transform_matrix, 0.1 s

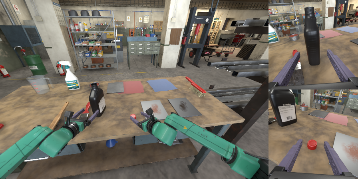R 568 -89 65, 85 36 -37, 39 -92 0, 64. L 606 181 101, 94 -28 -21, -28 -96 0, 80. Camera 142 -12 514, 84 -12 -52, -14 -99 0
right matrix: 0.341 0.394 0.854 0.568 0.150 -0.919 0.364 -0.089 0.928 0.004 -0.373 0.065; gripper: 0.064
left matrix: 0.201 -0.283 0.938 0.606 -0.058 -0.959 -0.277 0.181 0.978 0.002 -0.210 0.101; gripper: 0.080

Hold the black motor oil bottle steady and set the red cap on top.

right matrix: 0.341 0.394 0.853 0.569 0.151 -0.919 0.364 -0.089 0.928 0.004 -0.373 0.064
left matrix: 0.202 -0.283 0.938 0.607 -0.058 -0.959 -0.277 0.181 0.978 0.001 -0.210 0.101
